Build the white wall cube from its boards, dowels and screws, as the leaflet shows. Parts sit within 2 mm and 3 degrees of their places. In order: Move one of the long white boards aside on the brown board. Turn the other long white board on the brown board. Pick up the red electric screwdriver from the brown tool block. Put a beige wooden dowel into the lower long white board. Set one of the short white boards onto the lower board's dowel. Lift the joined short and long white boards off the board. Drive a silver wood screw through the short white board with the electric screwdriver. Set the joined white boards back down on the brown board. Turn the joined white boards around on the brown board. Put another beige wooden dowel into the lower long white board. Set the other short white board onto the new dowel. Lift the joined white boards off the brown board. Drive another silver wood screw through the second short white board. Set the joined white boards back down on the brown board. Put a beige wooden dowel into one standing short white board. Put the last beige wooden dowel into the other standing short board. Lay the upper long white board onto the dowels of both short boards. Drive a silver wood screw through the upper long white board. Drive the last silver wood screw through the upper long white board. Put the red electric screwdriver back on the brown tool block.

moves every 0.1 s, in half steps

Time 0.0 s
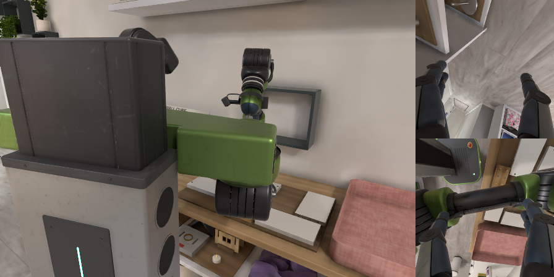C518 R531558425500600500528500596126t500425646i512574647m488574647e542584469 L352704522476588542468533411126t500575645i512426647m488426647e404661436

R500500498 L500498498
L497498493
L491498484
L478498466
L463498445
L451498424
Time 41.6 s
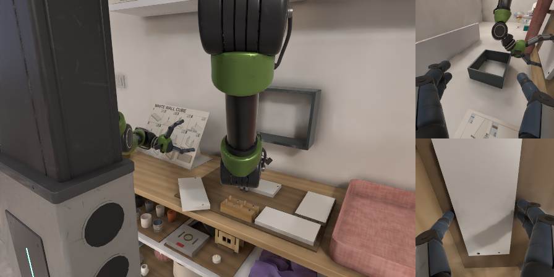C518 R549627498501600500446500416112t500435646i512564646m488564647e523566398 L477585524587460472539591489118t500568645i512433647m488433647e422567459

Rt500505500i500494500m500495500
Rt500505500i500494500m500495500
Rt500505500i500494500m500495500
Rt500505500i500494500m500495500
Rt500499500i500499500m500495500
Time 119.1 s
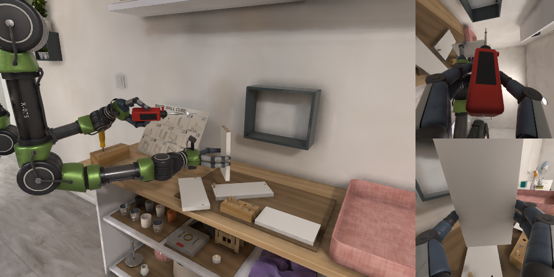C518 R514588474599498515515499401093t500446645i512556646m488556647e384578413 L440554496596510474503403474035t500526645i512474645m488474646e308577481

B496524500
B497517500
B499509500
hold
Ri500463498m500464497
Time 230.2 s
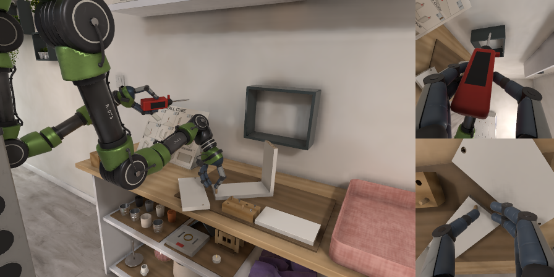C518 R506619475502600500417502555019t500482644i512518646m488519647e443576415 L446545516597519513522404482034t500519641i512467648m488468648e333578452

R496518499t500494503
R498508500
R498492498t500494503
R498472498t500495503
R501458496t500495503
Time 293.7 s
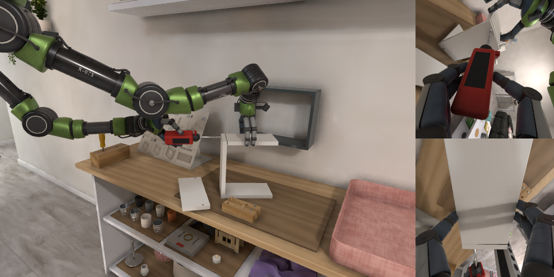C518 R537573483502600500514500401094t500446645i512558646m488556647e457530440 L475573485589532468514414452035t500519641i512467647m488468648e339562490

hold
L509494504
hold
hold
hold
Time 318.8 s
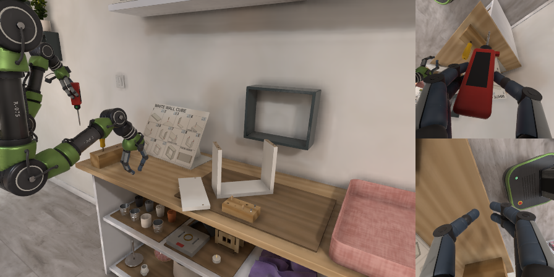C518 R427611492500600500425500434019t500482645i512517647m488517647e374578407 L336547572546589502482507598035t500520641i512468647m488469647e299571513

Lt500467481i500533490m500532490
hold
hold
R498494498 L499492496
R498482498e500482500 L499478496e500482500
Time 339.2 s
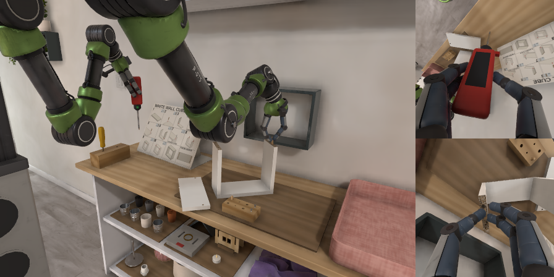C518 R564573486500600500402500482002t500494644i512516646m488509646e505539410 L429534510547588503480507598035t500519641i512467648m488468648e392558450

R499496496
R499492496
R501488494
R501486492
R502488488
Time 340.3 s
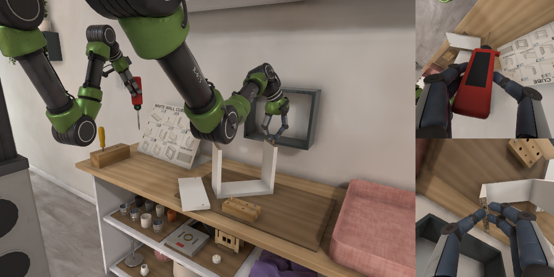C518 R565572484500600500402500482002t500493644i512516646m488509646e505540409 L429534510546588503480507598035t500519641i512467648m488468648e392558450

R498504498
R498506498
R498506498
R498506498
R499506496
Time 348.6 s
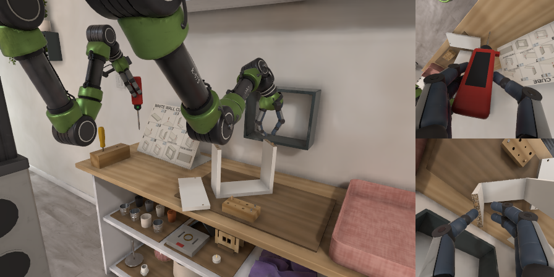C518 R559567485500600500402500482021t500480646i512519646m488518647e503541410 L429534510546588503480507598035t500519641i512467648m488468648e393558450

R479520482500496500500t500507498i500496499m500496499
R461544471500492500500t500503499i500499500m500498500
R445564458500486500500t500505498i500496499m500496499
R428582447500480500500t500497501i500500501m500501501
R418592437500474500500
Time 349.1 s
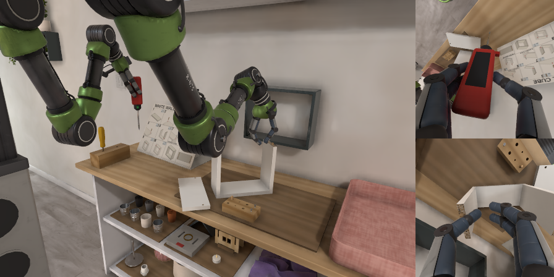C518 R552576479501600500403501476013t500485644i512516646m488515646e497548402 L429534510546588503480507598035t500519641i512467648m488468648e393558450

R412596433500468500500
R410598433500464500500
R410600433500460500500m500501500
R410600433500458502500
R416596436500456502500
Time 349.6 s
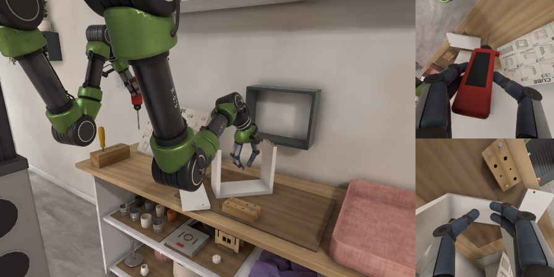C518 R534596467501600500412501453018t500482645i512517647m488517647e485561381 L429534510546588503480507598035t500519641i512467648m488468648e393558450

R421588441500458502500
R437570452500466500500
R456550464500476500500
R475528479502486500500
hold
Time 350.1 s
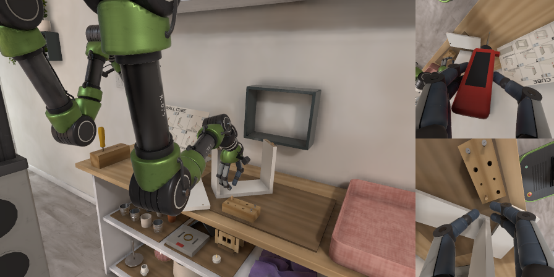C518 R522609458501600500424500435018t500482645i512517647m488517647e478564367 L429534510547588503480507598035t500519641i512467648m488468648e393558450

R495504495
hold
hold
hold
R506504491
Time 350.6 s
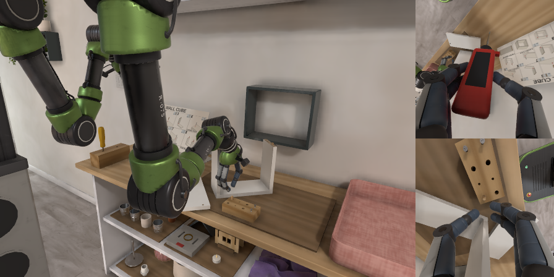C518 R522610458500600500425501434018t500482645i512517647m488517647e477565366 L429534510546588503480507598035t500519641i512467648m488468648e393558450

R511512484498498500500
R518524477
R521532473500498502500
R518532479500498502500
R511528486
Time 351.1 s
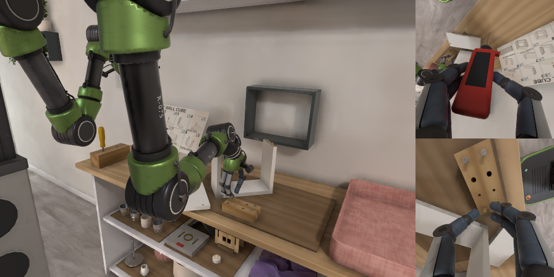C518 R525615454500600500426499433018t500482645i512517647m488517647e477565363 L429534510546588503480507598035t500519641i512467648m488468648e393558450

hold
hold
hold
hold
R498504498
R500508498
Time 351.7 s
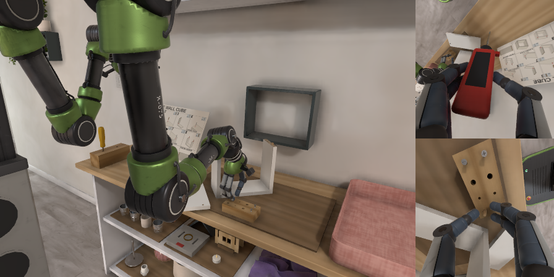C518 R525617453500600499426499433018t500482645i512517647m488517647e477565363 L429534510546588503480507598035t500519641i512467648m488468648e393558450

R500512500502500498500
R500512500
hold
hold
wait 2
Rt500505500i500495500m500494500
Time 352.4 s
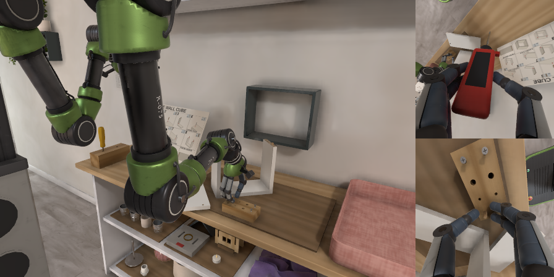C518 R525619454500600500426500433018t500482645i512517647m488517647e477565363 L429534510546588503480507598035t500519641i512467648m488468648e393558450

hold
Rt500505500i500494500m500494500
Rt500505500i500494500m500494500
Rt500505500i500494500m500494500
Rt500505500i500494500m500494500
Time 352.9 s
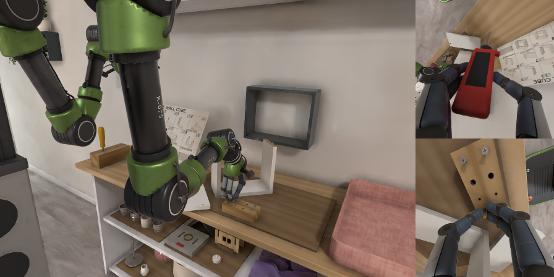C518 R525619454500600500426500433003t500489645i512509647m488509647e477565363 L429534510546588503480507598035t500519641i512467648m488468648e393558450

Rt500501500i500499499m500498499
Rt500504498i500497498m500495497
Rt500507496i500495497m500492496
Rt500510495i500494497m500491496
hold
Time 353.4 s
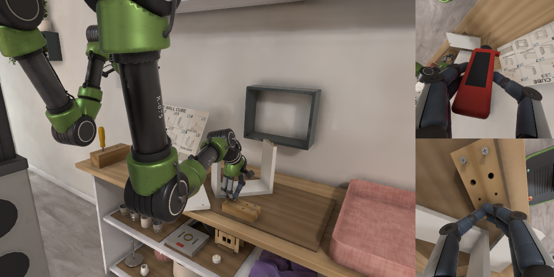C518 R525619454500600500426500433000t500492644i512503644m488508647e477565363 L429534510546588503480507598035t500519641i512467648m488468648e393558450

Ri500497499m500490496
Rt500507497
hold
Rm500489495
hold
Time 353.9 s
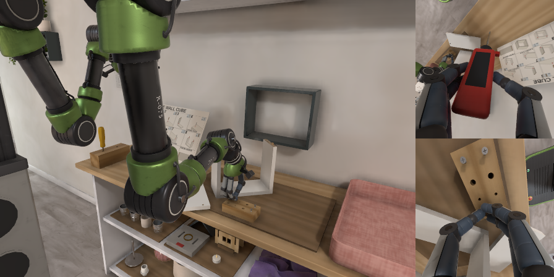C518 R525619454500600500426500433000t500492644i512502644m488508647e477565363 L429534510546588503480507598035t500519641i512467648m488468648e393558450

hold
R500496498
R500490498
R498484498
R498478498
R498470498
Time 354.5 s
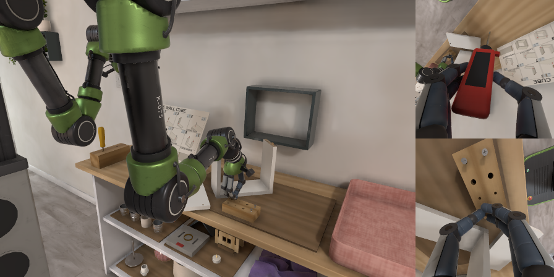C518 R525617454500600500426500433000t500492644i512502644m488508647e477565363 L429534510546588503480507598035t500519641i512467648m488468648e393558450

R500462498
R500460498
R500464498
hold
hold
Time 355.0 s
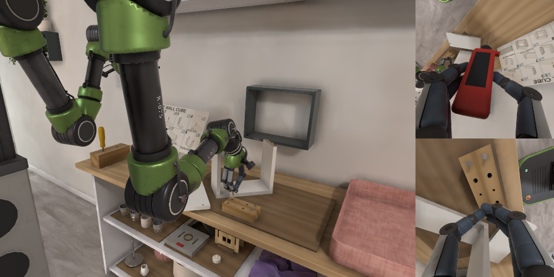C518 R525611454500600500426501433000t500492644i512502644m488508647e477565363 L429534510546588503480507598035t500519641i512467648m488468648e393558450

R498494498
hold
hold
hold
Rt500506498i500504500
hold
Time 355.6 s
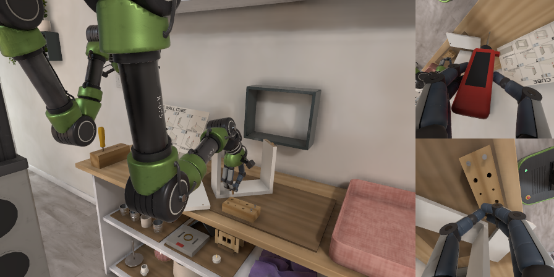C518 R525610454500600500426500433000t500492644i512503644m488508647e477565363 L429534510546588503480507598035t500519641i512467648m488468648e393558450

hold
Ri500504500
Ri500505500
Ri500505501
Ri500506501
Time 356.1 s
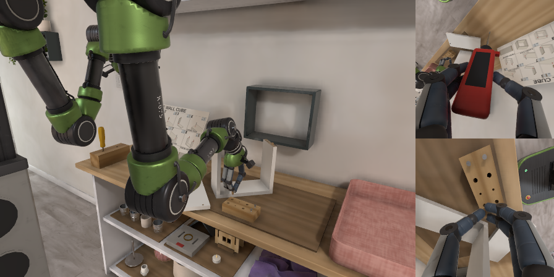C518 R525610454500600500426500433000t500492644i512509644m488508647e477565363 L429534510546588503480507598035t500519641i512467648m488468648e393558450

hold
hold
R498486500500502500500
R493470503500504500500
R486440508500508500500
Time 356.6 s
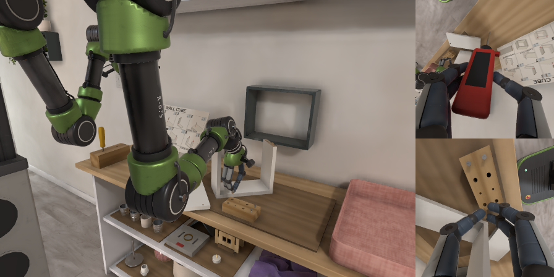C518 R525608454500600500426500433002t500492644i512513645m488508647e477565364 L429534510546588503480507598035t500519641i512467648m488468648e393558450

R480416511500514500500
R475392514500522500500
R471382513500530500500
R471376515500538500500
R471374515500544500500
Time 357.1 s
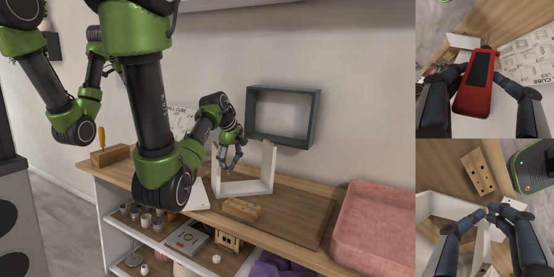C518 R521589457501600501416501445002t500492644i512513645m488508647e478564370 L429534510546588503480507598035t500519641i512467648m488468648e393558450

R471378515500550502500
R471386513500552502500
R476416512498546502500
R482448509498538500500
R489484504498524500500
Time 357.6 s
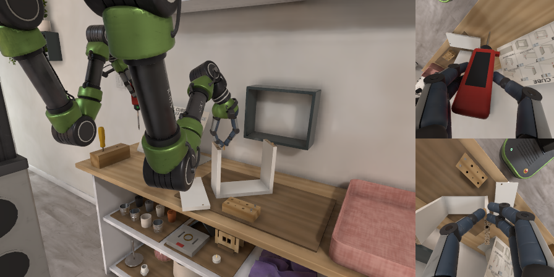C518 R515569460500600500403500474002t500492644i512513645m488508647e480560384 L429534510546588503480507598035t500519641i512467648m488468648e393558450

R496504501
R498510498
hold
hold
hold
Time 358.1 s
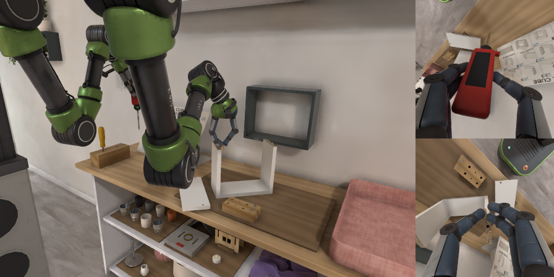C518 R515570460500600500402500480002t500492644i512513645m488508647e480560385 L429534510547588503480507598035t500519641i512467648m488468648e393558450

hold
R497500508
R495500519
R489498539
R484498554
R480498566502500502500
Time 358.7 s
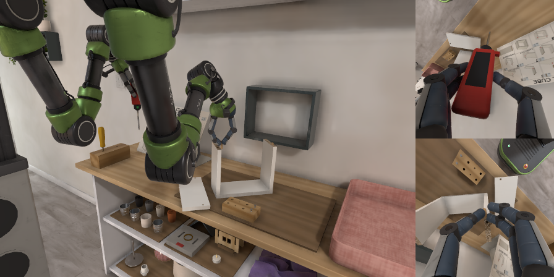C518 R514570465500600500402500480002t500492644i512513645m488508647e480558389 L429534510546588503480507598035t500519641i512467648m488468648e393558450

R480500567
R484500558
R486500544
R491498525
hold
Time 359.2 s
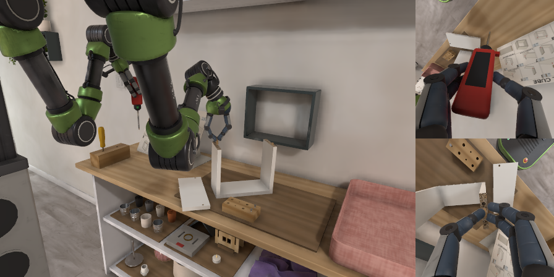C518 R510570477500600500402499480002t500492644i512513645m488508647e480554397 L429534510547588503480507598035t500519641i512467648m488468648e393558450

hold
hold
R501500494
R502502490
R505506485
R505508481500500498500
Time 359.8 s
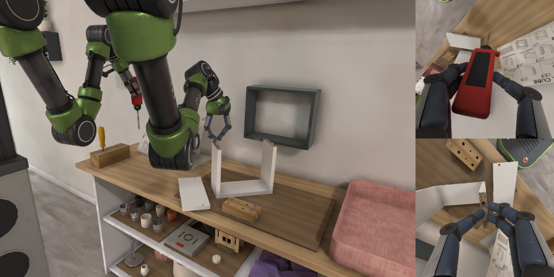C518 R510571476499600500402500480002t500492644i512513645m488508647e480555397 L429534510547588503480507598035t500519641i512467648m488468648e393558450

R505508483
R502506486
hold
hold
R500500498
hold
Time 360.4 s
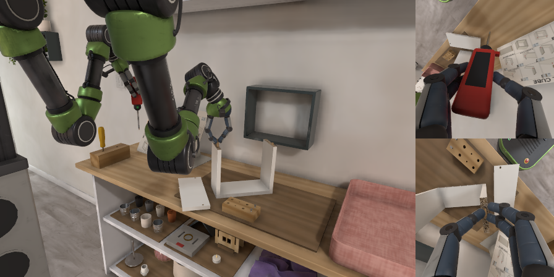C518 R511572474500600500402500480002t500492644i512513645m488508647e480556395 L429534510547588503480507598035t500519641i512467648m488468648e393558450

hold
R500500498
R500502498
R500504498
R500506498500502502500
R500506498
hold
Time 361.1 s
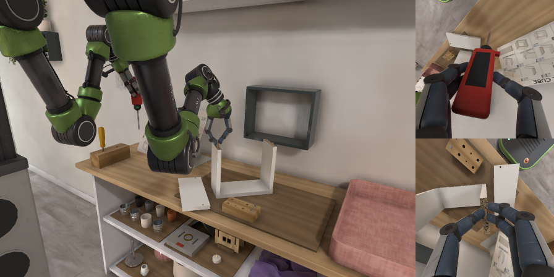C518 R511573474500600500402500480002t500492644i512513645m488508647e480556395 L429534510547588503480507598035t500519641i512467648m488468648e393558450

R498502498
hold
hold
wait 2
R500504498
R500506498
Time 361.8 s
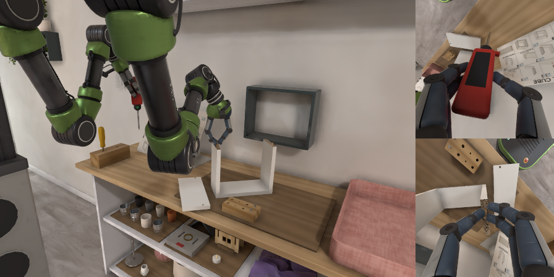C518 R511574475500600500402499480002t500492645i512513645m488508647e480556395 L429534510547588503480507598035t500519641i512467648m488468648e393558450

hold
hold
hold
hold
Ri500506501m500490496
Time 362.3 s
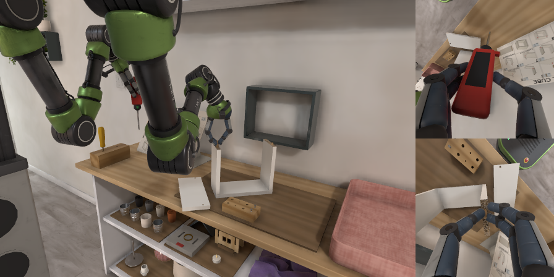C518 R511574475500600500402500480001t500492645i512513645m488508647e480556395 L429534510547588503480507598035t500519641i512467648m488468648e393558450

Rt500503499i500503501m500495498
Rt500499500i500499500m500501500
Rt500498500i500499499m500502500
Rt500497500i500501499m500503500
Rt500496500i500504500m500503500
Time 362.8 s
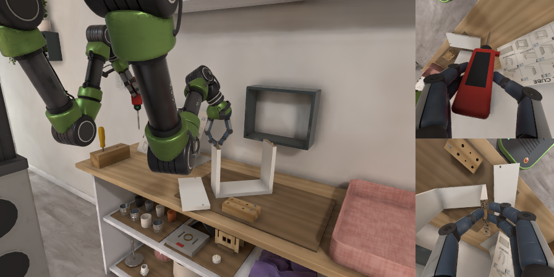C518 R511574475499600500402499480006t500490645i512515645m488510647e480556395 L429534510546588503480507598035t500519641i512467648m488468648e393558450

Rt500491500i500506501m500508500
Ri500504501
Ri500501501
Rt500498501i500498501
hold
hold
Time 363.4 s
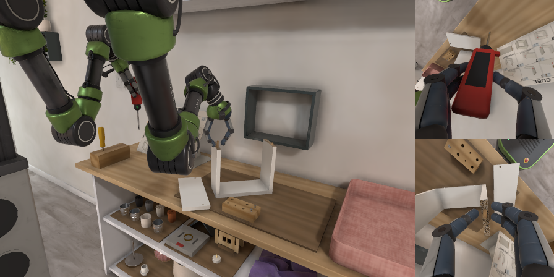C518 R511574475500600500402499480021t500481646i512519647m488518647e480556395 L429534510547588503480507598035t500519641i512467648m488468648e392558450

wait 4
Ri500501500
R501496496
R501490496
R499480496
R496472497
R488470498
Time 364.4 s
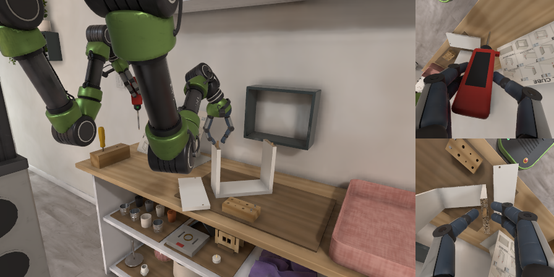C518 R511572474500600500402500481021t500481646i512519647m488518647e480556395 L429534510547588503480507598035t500519641i512467648m488468648e393558450

R478476500500500498500
R472486499
R474494499
R480496498
hold
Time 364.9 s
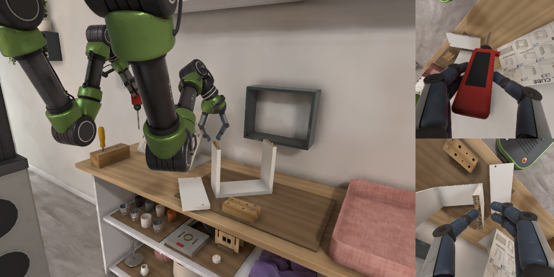C518 R506569475501600500402501480021t500481646i512519647m488518647e478555396 L429534510547588503480507598035t500519641i512467648m488468648e393558450

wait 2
R500500498
R498504498
R498508498
R498514498
R498518498
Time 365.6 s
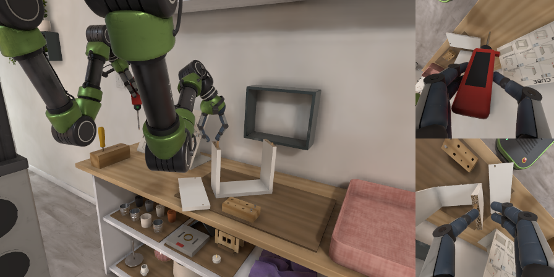C518 R506570475501600500402501481021t500481646i512519647m488518647e478555396 L429534510547588503480507598035t500519641i512467648m488468648e393558450

R498524498t500499500 Lt500469482i500535487
R498530498
R498534498500498502500
R499538496t500498501
R499540496
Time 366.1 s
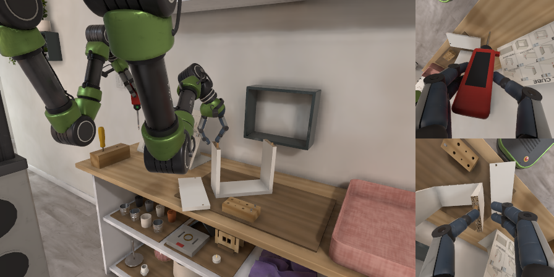C518 R506573475502600501402502480019t500482644i512519647m488518647e478556395 L429534510547588503480507598035t500520641i512467648m488468648e393558450

R497544495t500497502
R497548495t500496503
R497550495
R497552495t500494504
R497554495
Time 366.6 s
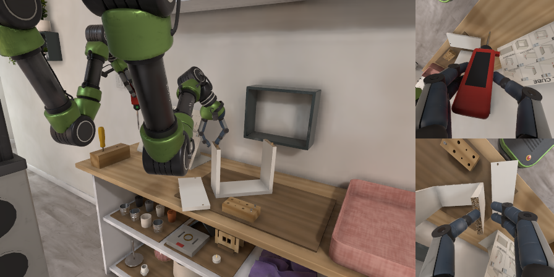C518 R506575475503600502402503480018t500484643i512519647m488518647e478556394 L429534510547588503480507598035t500520641i512467648m488468648e393558450

R496552497t500492505
R495552495
R495550495t500490506
Rt500489507
R504502503500500500500t500487507m500501500 L504500503
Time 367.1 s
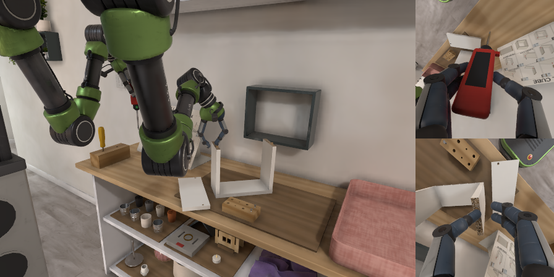C518 R506576475504600503402504481016t500486643i512519647m488518647e478557393 L428534509547588503480507598035t500520641i512467648m488468648e393558450

Rt500485507
Rt500485506
Rt500486504
Rt500492502
R499494494499500504500t500503498 L499494494
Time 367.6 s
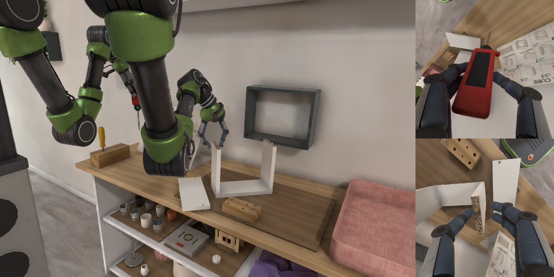C518 R507577476504600502402504481032t500470650i512519647m488519647e477557393 L429535511546589503480507598035t500520641i512467648m488468648e393558450

R497478491499500504500t500508497
R497464491497500508500t500508496
R497454493497500508500t500506497
R497456493496500509500
R499468494
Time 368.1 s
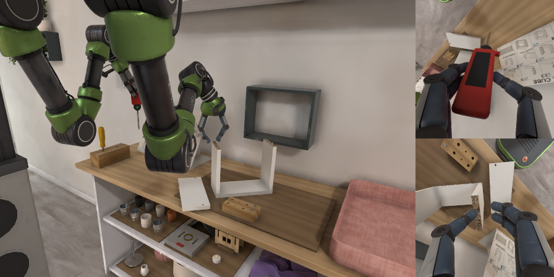C518 R506570475500600501402500481023t500479645i512519647m488519647e478555396 L429534510547588503480507598035t500520641i512467648m488468648e393558450

hold
hold
hold
hold
R488494488t500498500i500502500m500502500
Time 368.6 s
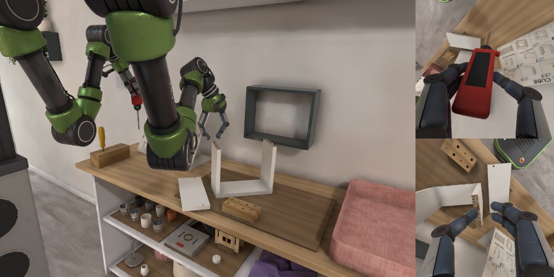C518 R506568475498600500402498481022t500480645i512519647m488519647e479555397 L429534510547588503480507598035t500520641i512467648m488468648e393558450

R472488475500498500500t500490500i500511500m500510500
R444484451502496498500t500482500i500519500m500518500
R420488435505496497500t500476500i500525500m500524500
R406516436t500474500i500527500m500527500
R407552451t500473500i500527500m500528500
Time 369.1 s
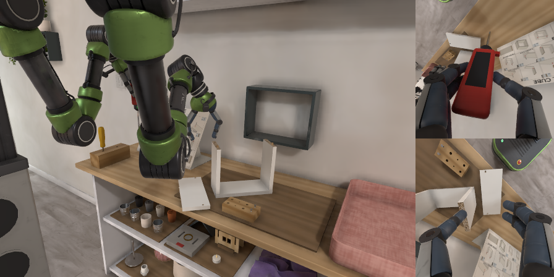C518 R495567467500600502402500479072t500455646i512544647m488543647e474558390 L429534510547588503480507598035t500520641i512467648m488468648e392558450

R426596481498502502500t500479500i500521499m500522499
R452626508495504503500
R476644532495504503500m500505499
R494652546i500502500
R503648553
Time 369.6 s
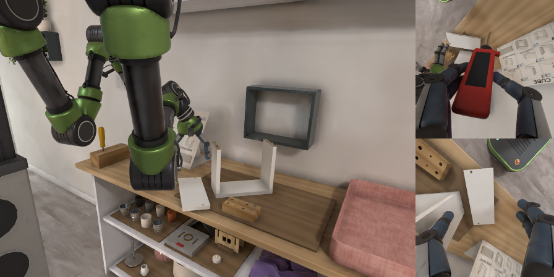C518 R485590468499600499402499481114t500434646i512565646m488565647e472561383 L429534510546588503480507598035t500520641i512467648m488468648e393558450

R509638552
R510610545
R508580532
R507546519
hold
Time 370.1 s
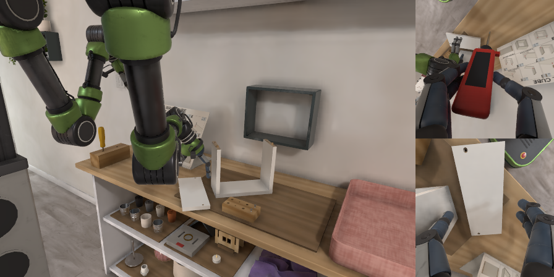C518 R487611477498600499402498481114t500434646i512565647m488565647e472559387 L429534510547588503480507598035t500520641i512467648m488468648e393558450

hold
hold
hold
R500508498
R501522496
R503542496500502498500
